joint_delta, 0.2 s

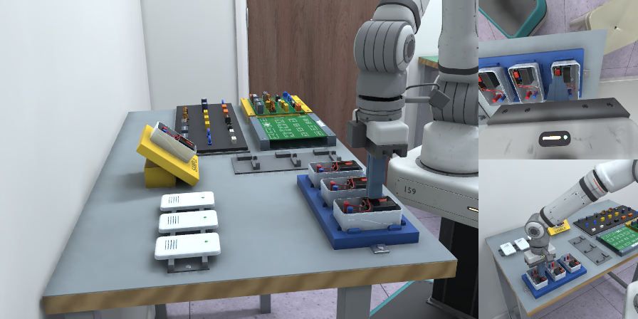R joints -9 17 113 0 50 -134, 512 74 887, 0 0 -100, 59 80 0, 0. Torso joints 377. Camera 1133 454 1200, -62 -70 -34, -74 67 -3

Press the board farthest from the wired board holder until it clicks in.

R520525457500517480500
